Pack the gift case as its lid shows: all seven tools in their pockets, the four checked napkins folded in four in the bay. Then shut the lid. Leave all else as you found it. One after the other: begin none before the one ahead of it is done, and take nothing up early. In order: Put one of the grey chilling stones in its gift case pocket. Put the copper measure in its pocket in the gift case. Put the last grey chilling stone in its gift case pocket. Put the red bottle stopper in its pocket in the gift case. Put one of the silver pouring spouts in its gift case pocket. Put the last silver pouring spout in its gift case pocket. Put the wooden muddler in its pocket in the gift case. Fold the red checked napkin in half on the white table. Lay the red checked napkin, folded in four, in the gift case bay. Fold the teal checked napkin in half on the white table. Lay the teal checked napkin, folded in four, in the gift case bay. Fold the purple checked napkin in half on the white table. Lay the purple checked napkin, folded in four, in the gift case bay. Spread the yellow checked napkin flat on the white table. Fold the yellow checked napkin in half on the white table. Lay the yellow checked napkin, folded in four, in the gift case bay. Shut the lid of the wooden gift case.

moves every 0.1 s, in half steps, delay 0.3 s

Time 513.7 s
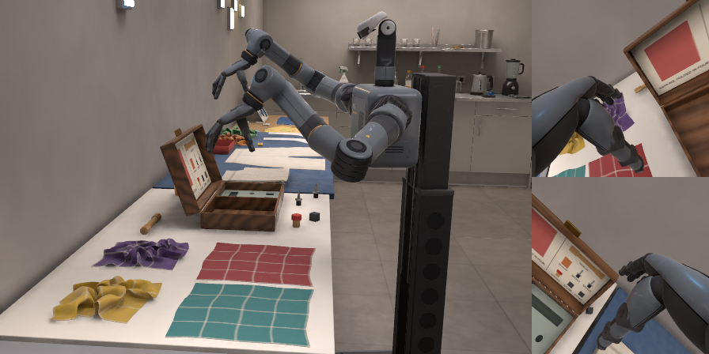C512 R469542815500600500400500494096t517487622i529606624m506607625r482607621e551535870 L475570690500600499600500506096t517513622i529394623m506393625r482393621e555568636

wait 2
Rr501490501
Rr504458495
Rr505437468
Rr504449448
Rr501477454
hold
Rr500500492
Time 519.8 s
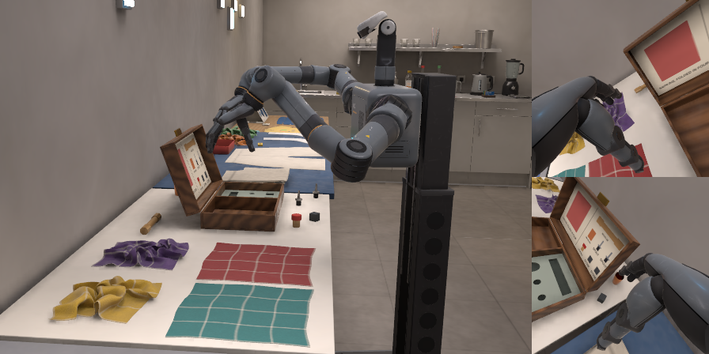C512 R469576840510598482413500451096t517487622i529606623m506607625r487540567e572528875 L475570690500600499600500506096t517513622i529394623m506393625r482393621e555568636

R489514493t500501500i500499500m500499500
R475532486502502502500t500508503i500496502m500496501r500500499
R460550480t500503501i500499501m500498500r500500499
R452560477502502502500t500506502i499494501m500493500r500500501
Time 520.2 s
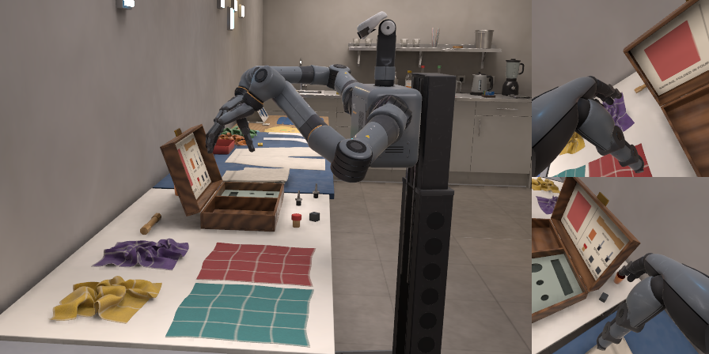C512 R469576840510598482413500451096t517487622i529606624m506607625r487540567e572528875 L475569690500600499600500506096t517513622i529394623m506393625r482393621e555568636

R447564473502502502500t500509500i499490500m500489499r500500501
R447564471502502502500t500510500i499492500m500489500
R449564473502504504500t500510499i499491500m500488500
R451566475504504504500t500509499m500494500
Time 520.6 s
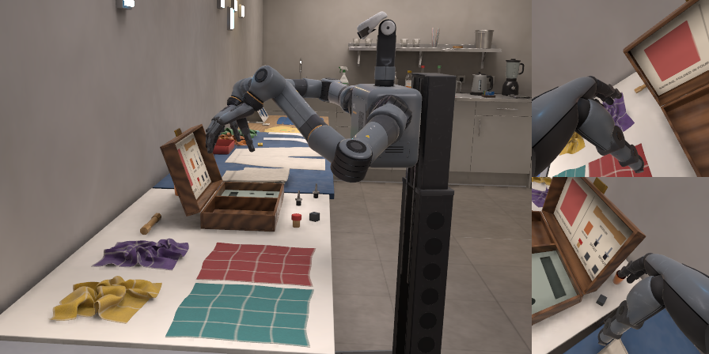C512 R459589836510598483412500452086t517495624i528598625m506599625r487540567e562545876 L474570690500600499600500506096t517513622i529394623m506393625r482393621e555568636

R461572474t500506500i499490500m500495500
R471576473t500507500i499489500m500493500
R482572476t500506500m500495500
R490564479m500495500
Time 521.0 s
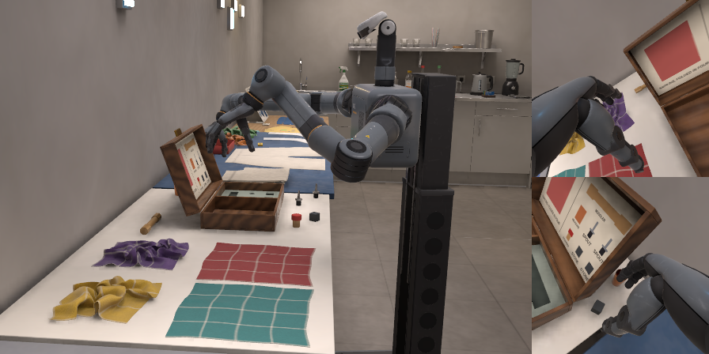C512 R450602831509598485411501454066t517506623i527589625m506589625r487540567e554554872 L475569690500600499600500506096t517513622i529394623m506393625r482393621e555568636

R494552484t500504500i500496500m500495500
R497538488t500504500m500495500
R497520494m500498500
Rt500512499i500494499m500495499r500500497
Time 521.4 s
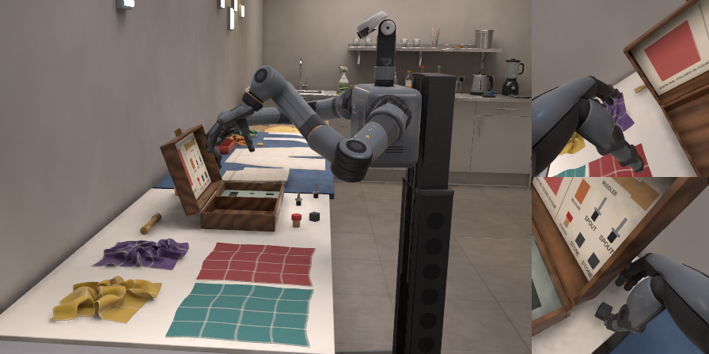C512 R446617826509598485411501454051t517513623i526579625m506582625r487540567e549563868 L474570690500600499600500506096t517513622i529394623m506393625r482393621e555568636

Rt499501500i500500499m500498500r500500499
Ri500501500
Rr500500501
Rt500498500r500500501
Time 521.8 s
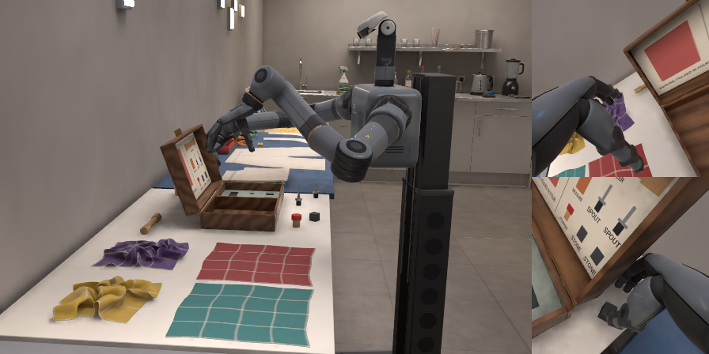C512 R446621825508599485411500454038t517520623i526574624m506577624r487540566e548565867 L474570690500600499600500506096t517513622i529394623m506393625r482393621e555568636

R502508502
R503520506500502500500
R503530508t500501500i500499500m500499500
R503534506
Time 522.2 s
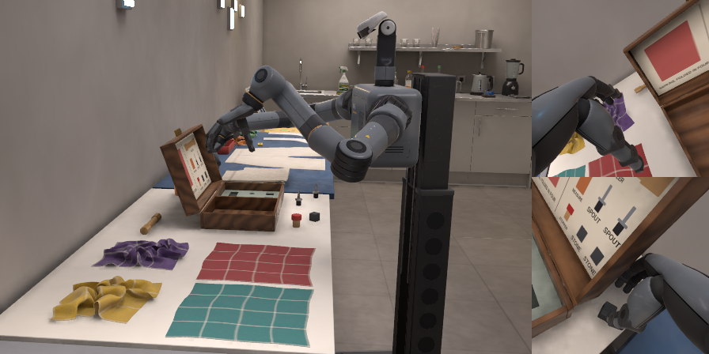C512 R446621825508599485411500454043t516517623i526577625m506577625r487540566e548565867 L474570690500600499600500506096t517513622i529394623m506393625r482393621e555568636

R504534500
R504534496
R504526496
R502512498e500498500
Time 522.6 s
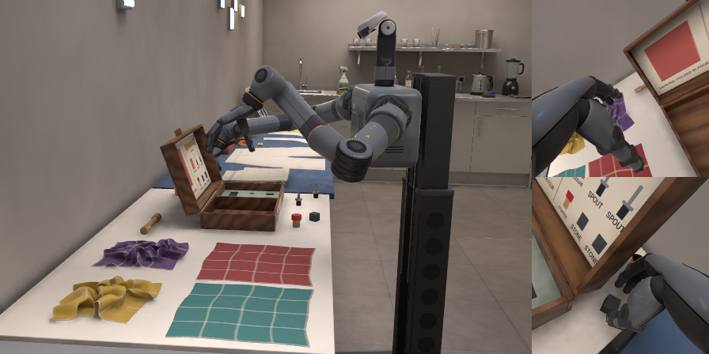C512 R446627826508599485411500455042t517518623i526576625m506576625r487540567e549567867 L475570690500600499600500506096t517513622i529394623m506393625r482393621e555568636

hold
hold
hold
Rt500504500i500495500m500495500
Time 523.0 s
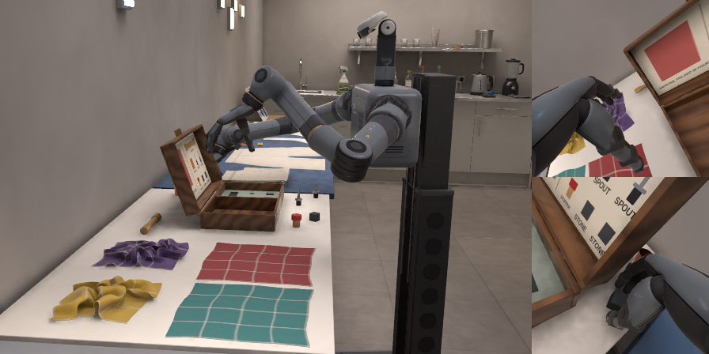C512 R447631825508599485411500455042t517518623i526576625m506576625r487540567e549569866 L474569690500600499600500506096t517513622i529394623m506393625r482393621e555568636

hold
Rt500504500i500495500m500495500
Rt500504500i500495500m500495500
Ri500495500m500495500
Rt500504500i500495500m500495500
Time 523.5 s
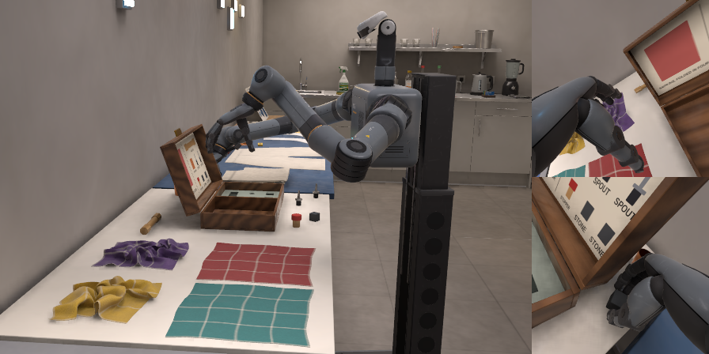C512 R447631825508599485411500455034t517521623i526572625m506572625r487540567e549569866 L474570690500600499600500506096t517513622i529394623m506393625r482393621e555568636

Rt500504500i500495500m500495500
Rt500504500i500495500m500495500
Rt501500500i500499500m500499500
Rt501505499i500498499m500498499r500500499
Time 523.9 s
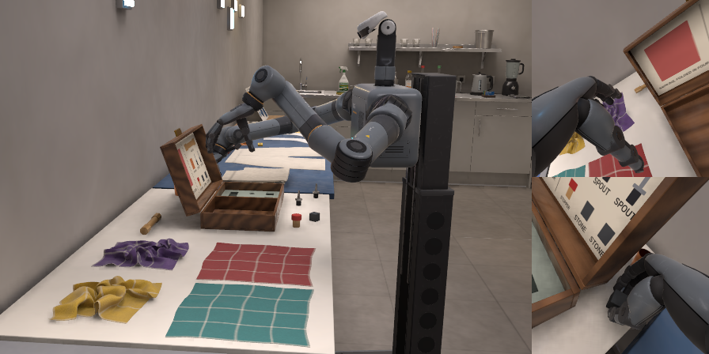C512 R447631826508599485411500455025t517524623i525566625m506566625r487540567e549569866 L475570690500600499600500506096t517513622i529394623m506393625r482393621e555568636

Rt501511497i500496498m500496497r500500497
Rt501514496i500494498m500495497
Rt501513497m500495498r500500497
Ri499493498m500494498r500500497
Rr500500497
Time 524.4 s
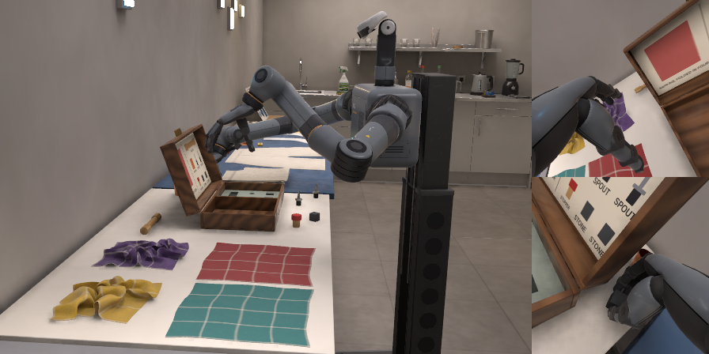C512 R447631826508599485411500455022t517525623i525564625m506564624r487540565e549569866 L475570690500600499600500506096t517513622i529394623m506393625r482393621e555568636

Rr500500497
Rr500500497
R500488504
R501470508r500501498
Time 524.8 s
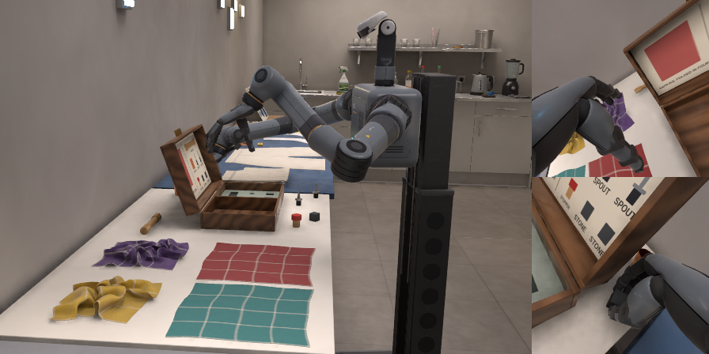C512 R447631826508599485411500455021t517526623i525564624m506564624r487540562e549569866 L474570690500600499600500506096t517513622i529394623m506393625r482393621e555568636

R509448511500498500500
R525430512500494500500
R545426510500488500500t500512497r500501499
R562434500500482500500
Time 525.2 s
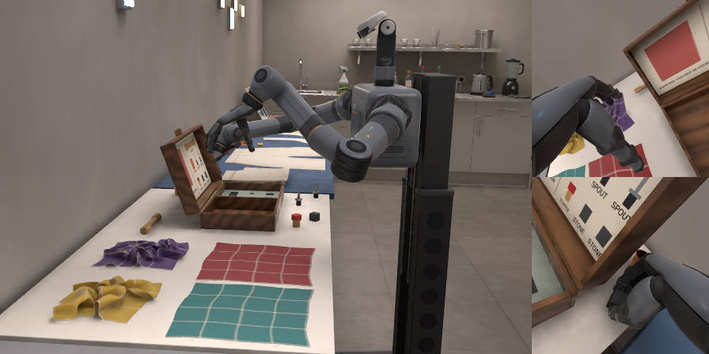C512 R447629826508599485411500455021t517526623i525564624m506564624r487541558e549568867 L474570690500600499600500506096t517513622i529394623m506393625r482393621e555568636

R572442493500478500500
R575448489500476498500
R573460483500474498500
R566476474498470498500e529462511
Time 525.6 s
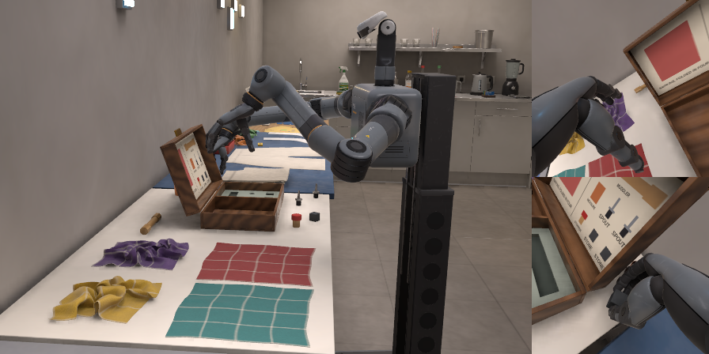C512 R457613827508599486416500446021t516526623i525564624m506564624r487542557e559556874 L475570690500600499600500506096t517513622i529394623m506393625r482393621e555568636

R559490466498468498500e517476506
R555500463500468498500e510490503
R552504461500468498500e504494502
R552504461500468498500
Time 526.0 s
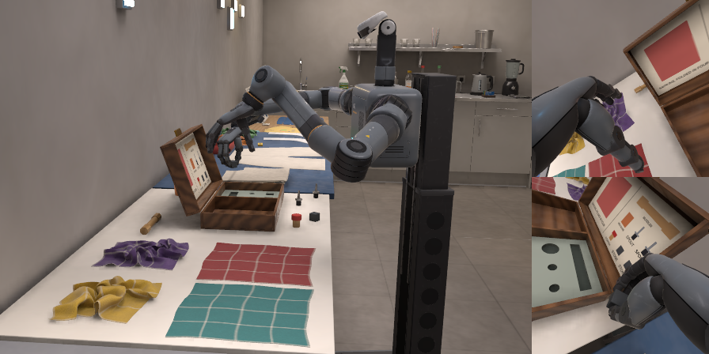C512 R472605823511599488428500430021t516526623i525564624m506564624r487542557e566547877 L475570690500600499600500506096t517513622i529394623m506393625r482393621e555568636

R552502461500468500500
R552502461500468500500
R553504463500468500500
R552504461500468498500t502512497r500501499
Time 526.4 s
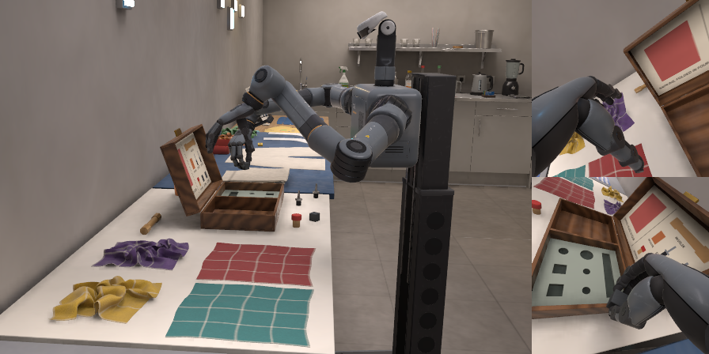C512 R482606816514599491444500417021t516526623i525564624m506564624r487542557e567546877 L474570690500600499600500506096t517513622i529394623m506393625r482393621e555568636

R550508461500468498500
R550516461500468500500
R543532466498472500500
R530552475498478500500
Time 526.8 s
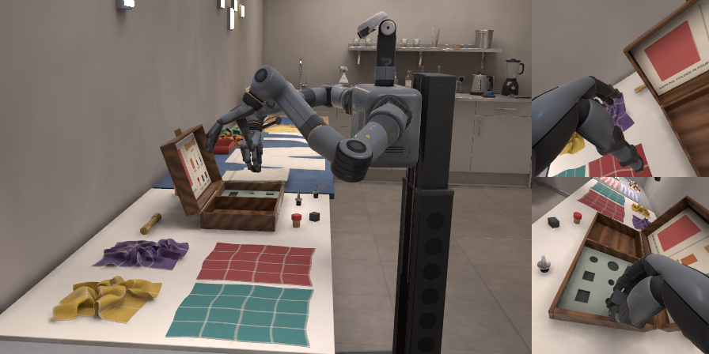C512 R494607808516599495466501406021t516526623i525564624m506564624r486542557e567546877 L475570690500600499600500506096t517513622i529394623m506393625r482393621e555568636

R519558484500484498500
R511548491500488500500
R505530493500494500500
R504512498500498500500
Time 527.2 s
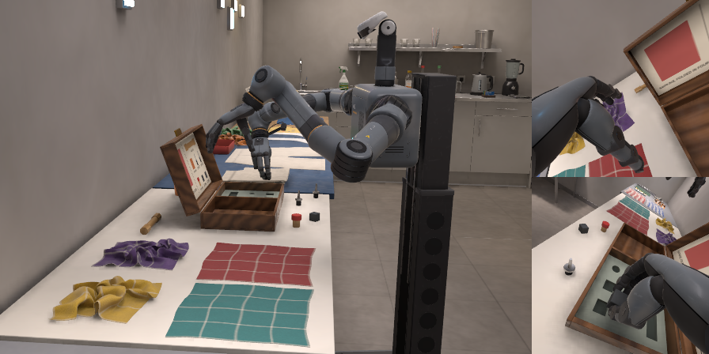C512 R502614801517599497486500401021t517526623i525564624m506564624r486543556e566552877 L475569690500600499600500506096t517513622i529394623m506393625r482393621e555568636

hold
R500498500
hold
R500504500
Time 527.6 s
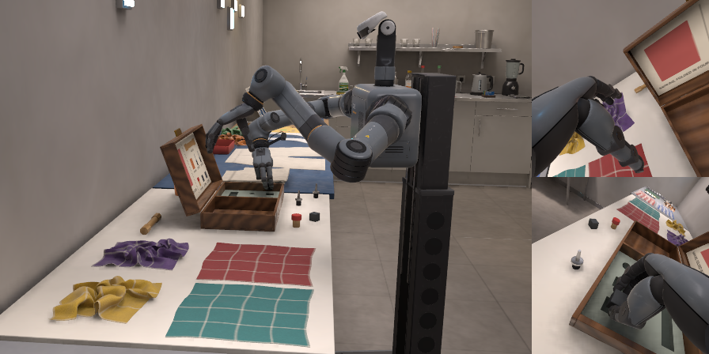C512 R504621799517598499491500400021t517526623i525564624m506564624r486543556e565557876 L474570690500600499600500506096t517513622i529394623m506393625r482393621e555568636

R500512498
R500516498
R500518500
R500520500
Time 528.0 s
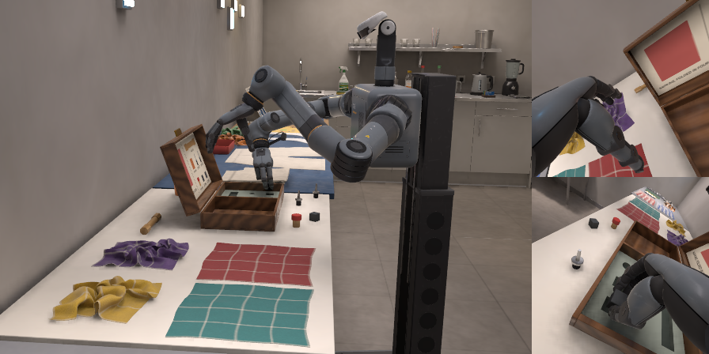C512 R504622799517598498491500400021t517526623i525564624m506564624r486543556e564558875 L474570690500600499600500506096t517513622i529394623m506393625r482393621e555568636

R502518498
R500514500
hold
hold
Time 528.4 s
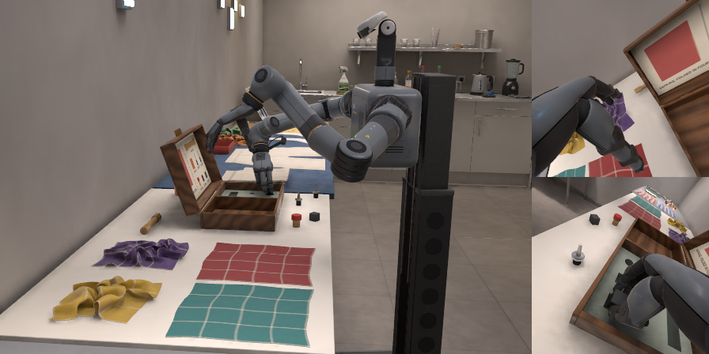C512 R504626799517598498491500400021t517526623i525564624m506564624r486543556e564560875 L475570690500600499600500506096t517513622i529394623m506393625r482393621e555568636

hold
R500502502
R500498502
R500498500499500490500
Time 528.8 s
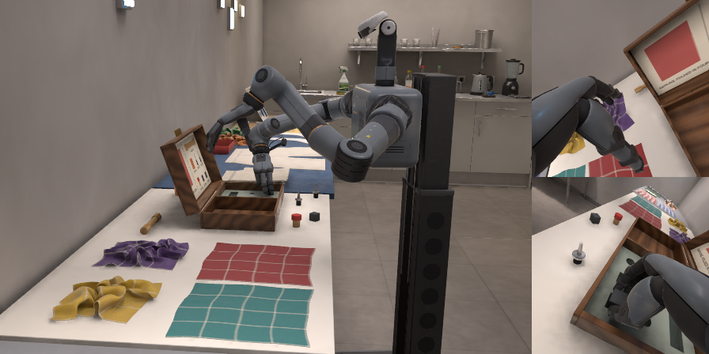C512 R504627799517599498491500400021t518526623i525564624m506564624r486543556e564561875 L475569690500600499600500506096t517513622i529394623m506393625r482393621e555568636

R498500500498500482500
R498504500499500486500
R500508500
hold
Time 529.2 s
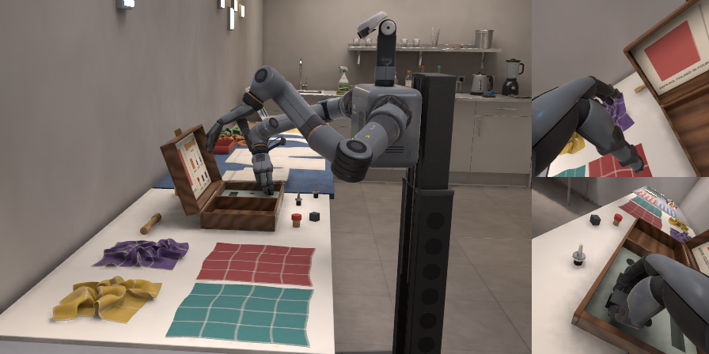C512 R504626799523597498491500400021t517526623i525564624m506564624r486543556e562562874 L475570690500600499600500506096t517513622i529394623m506393625r482393621e555568636

Rt500513497m500496500
hold
hold
R502502502
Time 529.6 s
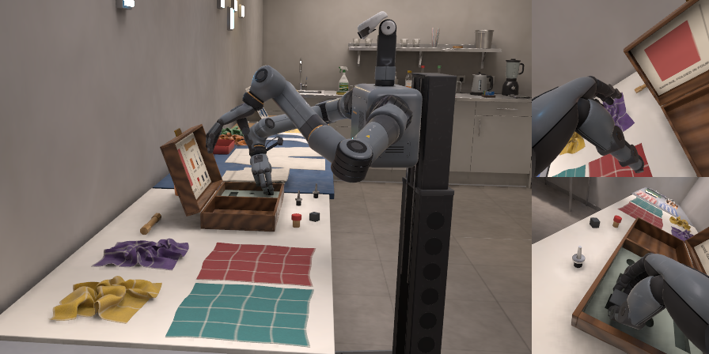C512 R504627799525597497491500400021t517526623i525564624m506563623r486543556e562563874 L475569690500600499600500506096t517513622i529394623m506393625r482393621e555568636

R502498502
R502498502
hold
R502502500
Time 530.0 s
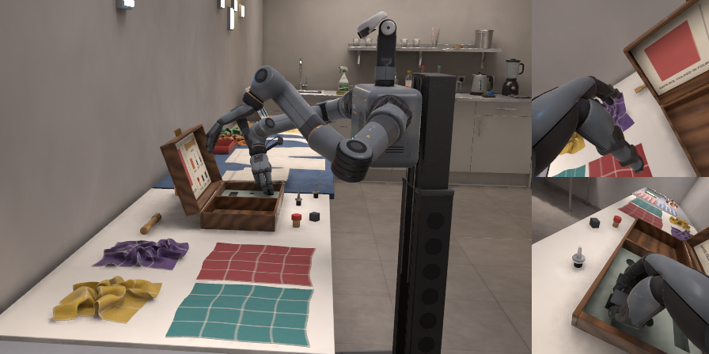C512 R504626799525597497491500400021t516526623i525564624m506564624r486543556e562563874 L475570690500600499600500506096t517513622i529394623m506393625r482393621e555568636

R502504500
R502506500
R502508500
hold
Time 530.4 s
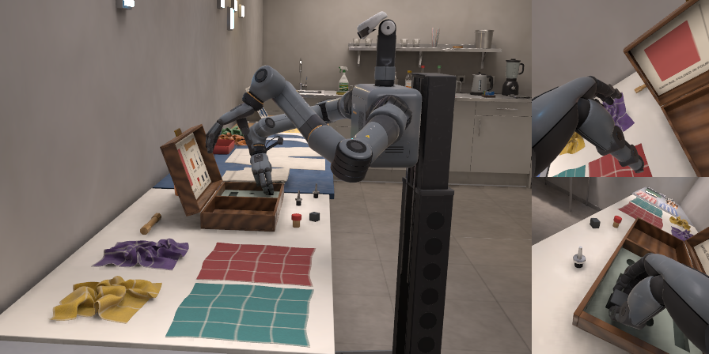C512 R505626799525597498491500400021t516526623i525564624m506564625r486543556e562563874 L475569690500600499600500506096t517513622i529394623m506393625r482393621e555568636

hold
R500502502
R500498500
R500498498
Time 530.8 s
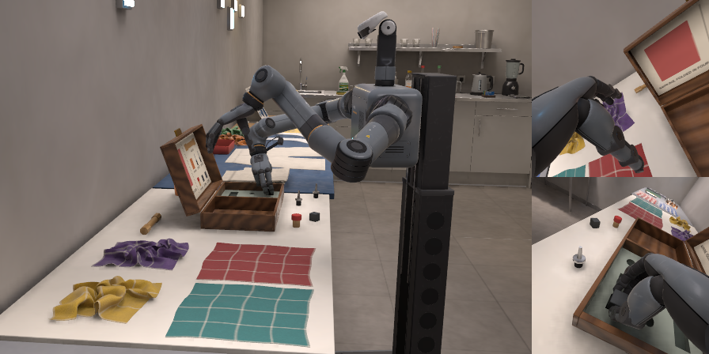C512 R505626799525597497491500400021t516526623i525564624m506564624r486543556e562563874 L475569690500600499600500506096t517513622i529394623m506393625r482393621e555568636

R500500496
R500502496
R500504498t503513497m500495498
R500506498
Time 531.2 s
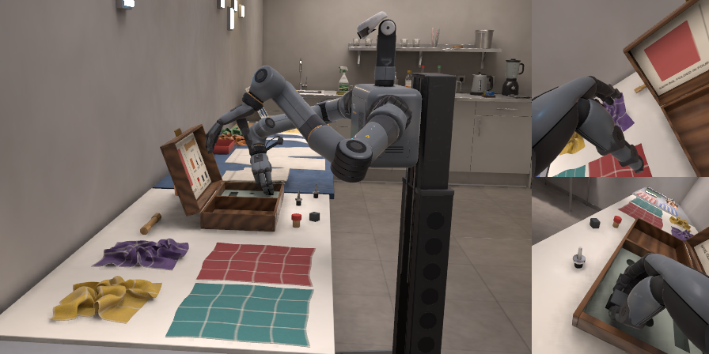C512 R504626799526597498491500400021t516526623i525564624m506564625r486543556e562563874 L475570690500600499600500506096t517513622i529394623m506393625r482393621e555568636

hold
R500506500
hold
hold
R498504500
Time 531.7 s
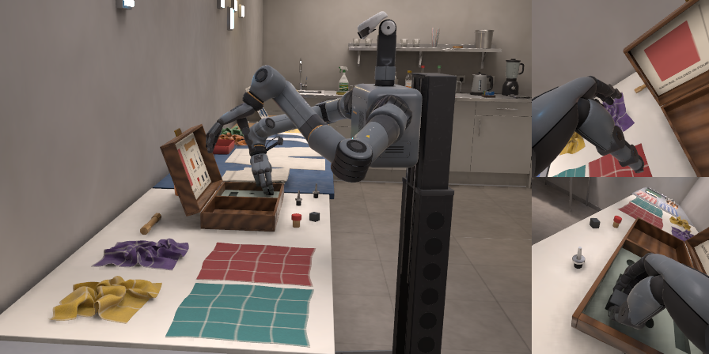C512 R504626799525597498491500400021t517526623i525563624m506563624r486543556e562563874 L475569690500600499600500506096t517513622i529394623m506393625r482393621e555568636

R498500500
hold
R498500502
R498502502
hold
R500504500
R500506500
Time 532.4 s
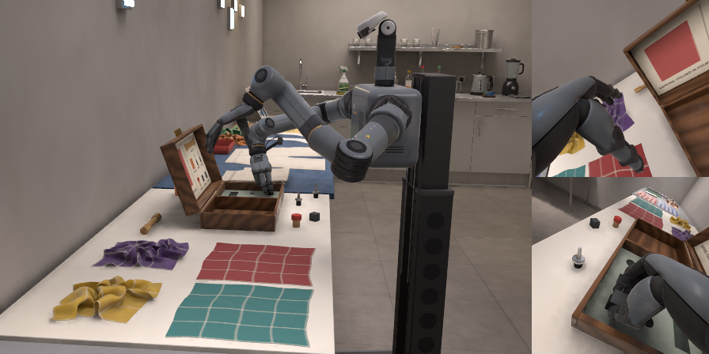C512 R504626799526597498491500400021t517526623i525564624m506564624r486543556e562563874 L475570690500600499600500506096t517513622i529394623m506393625r482393621e555568636

hold
R500506502
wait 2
R500502502t500514497m500496500
R500498502
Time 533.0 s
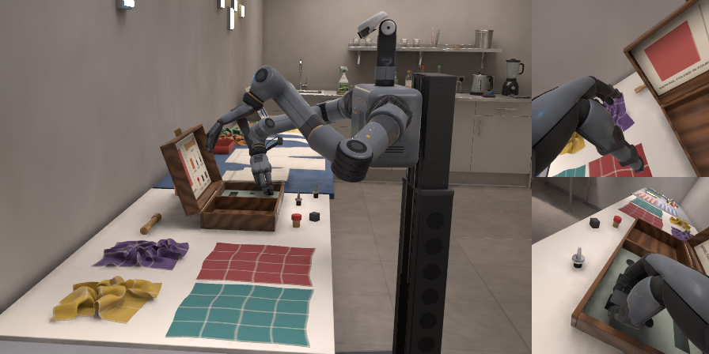C512 R504626799525597497491500400021t517526623i525564624m506563624r486543556e562564874 L475569690500600499600500506096t517513622i529394623m506393625r482393621e555568636

R500498500502504500500
R502500500502508500500
hold
hold
hold
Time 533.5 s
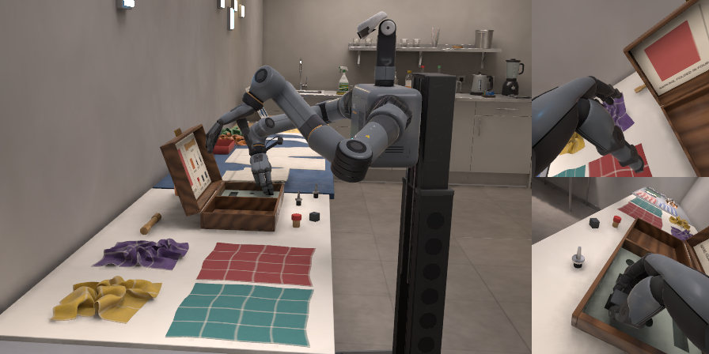C512 R504626799525597498489500401021t516526623i525564624m506564625r486543556e562563874 L474570690500600499600500506096t517513622i529394623m506393625r482393621e555568636

hold
R500502502
R500504502
R500506502t503513497m500494498
R500508502
R500510502
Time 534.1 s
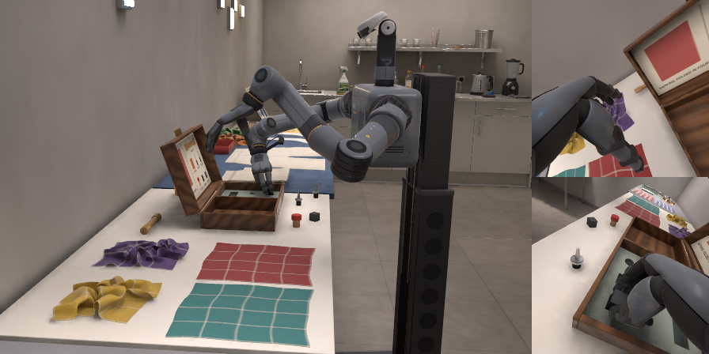C512 R504626799525597497488500401021t516526623i525564624m506565625r486543556e563562874 L475569690500600499600500506096t517513622i529394623m506393625r482393621e555568636

hold
hold
R500504502
R500500502
hold
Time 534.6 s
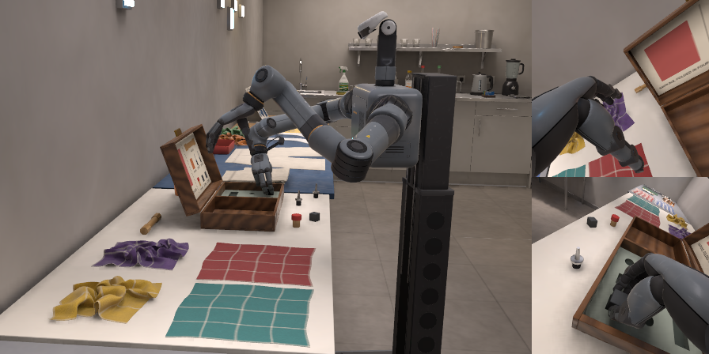C512 R504626799525597497488500401021t517526623i525564624m506564624r486543556e563563874 L475569690500600499600500506096t517513622i529394623m506393625r482393621e555568636

hold
hold
Rt501507498i500497499m500497499
Rt499500500i500499500m500499500
Rt500499500i500501500m500501500
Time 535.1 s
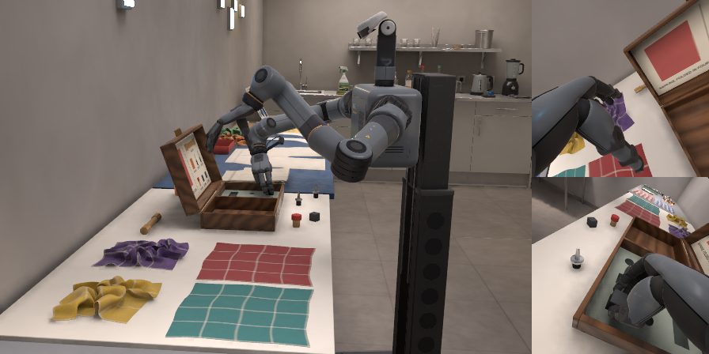C512 R504626799525597497488500401021t517526623i525564624m506564625r486543556e563562874 L475570690500600499600500506096t517513622i529394623m506393625r482393621e555568636

Rt500499500i500502500m500502500
Rt500499500i500503500m500503500
Rt500499500
Ri500501500m500503501
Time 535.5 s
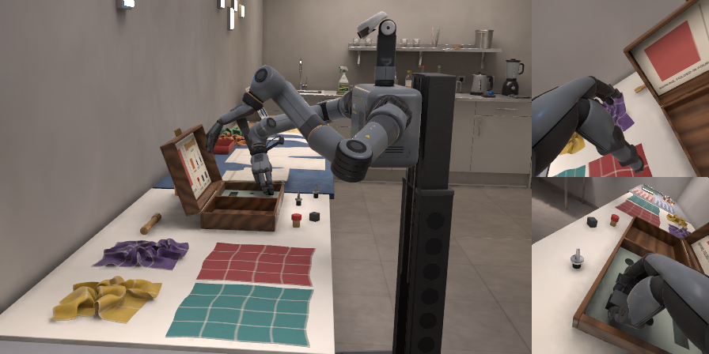C512 R504626799525597497488500401024t517524624i525565624m506564625r486543556e563562874 L475569690500600499600500506096t517513622i529394623m506393625r482393621e555568636

hold
Rt500498500i500502500m500506501
hold
Ri500502500m500506501
hold
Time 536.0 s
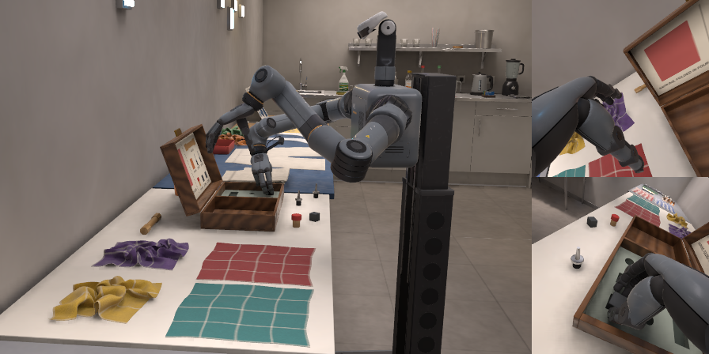C512 R504626799525597497488501401027t517523624i525567624m506566624r486543556e563562874 L475569690500600499600500506096t517513622i529394623m506393625r482393621e555568636

Rt500499500i500503500m500507500r500499503
Rm500507500r500499505
Rr500499505
Rr500499505
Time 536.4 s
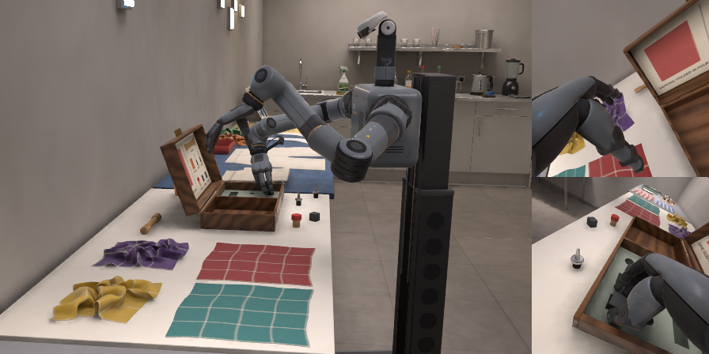C512 R504626799525597497488501401032t517522624i526570624m506571625r486543556e563562874 L475569690500600499600500506096t517513622i529394623m506393625r482393621e555568636

Rr500499505
Rm500501501r500499504
Rm500500501r500499503
Rm500499501
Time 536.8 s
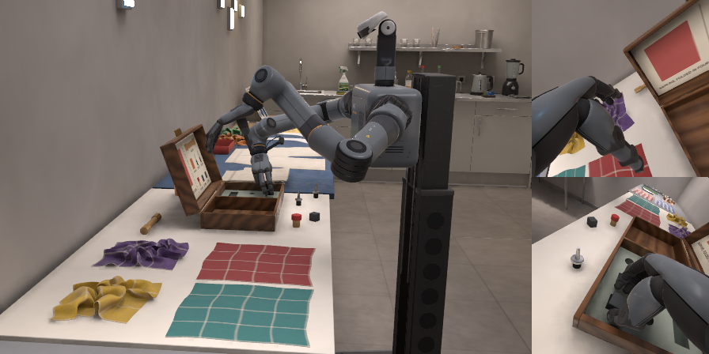C512 R504626799525597497488501401036t517521624i526572625m506576624r487541563e563562874 L475570690500600499600500506096t517513622i529394623m506393625r482393621e555568636

hold
R496486500i500501500
R492460503500502500500m500499500e496474504
R485440511500508504500t500497500i500503500m500501500
R478438520501514508500
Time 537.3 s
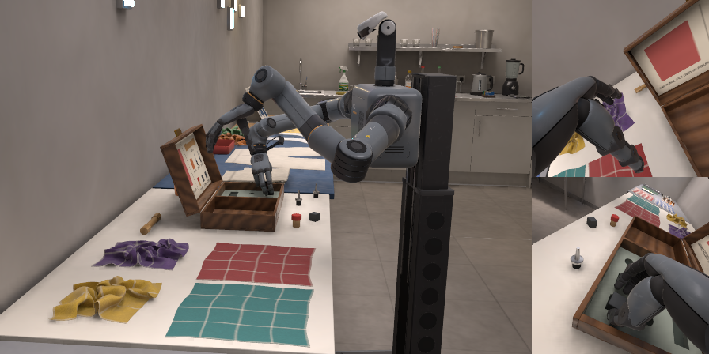C512 R504626799525597497488500401036t517521624i526572625m506575625r487540566e563562874 L475570690500600499600500506096t517513622i529394623m506393625r482393621e555568636

R474444527501518508500t500496500i500504500m500503499
R473448531501520510500
R478460526503516508500m500502500
R489480513
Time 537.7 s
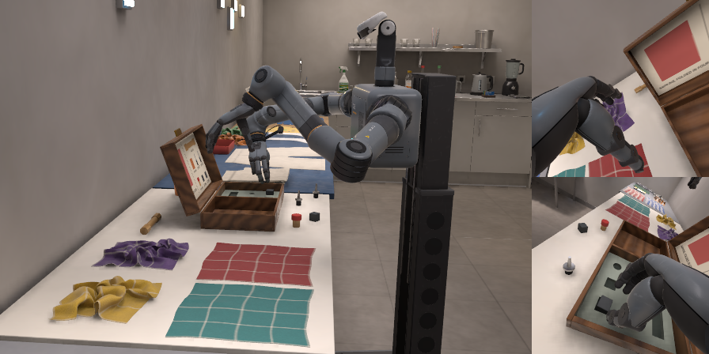C512 R500613802520598496479500402041t516518624i526576625m506576625r487540566e565553876 L475569690500600499600500506096t517513622i529394623m506393625r482393621e555568636

hold
hold
hold
R488498517498504502500t500499500i500501500
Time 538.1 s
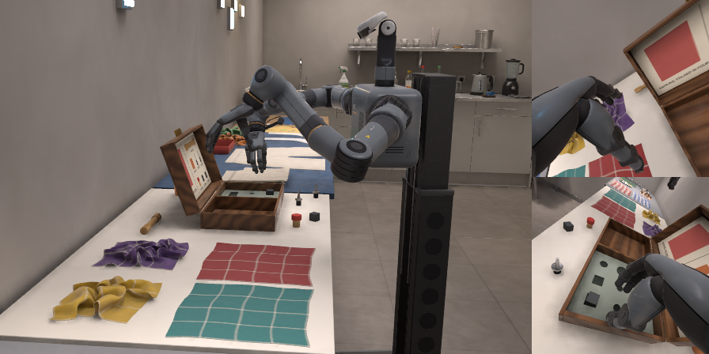C512 R497607806517599496472501404044t516517624i526577625m506578625r487540566e567547877 L475569690500600499600500506096t517513622i529394623m506393625r482393621e555568636

R471494535496508504500t500497500i500502500m500502500
R457492554496512504500
R448492565496516504500i500502500
R442490570495516507500t500498500i500502500m500502500
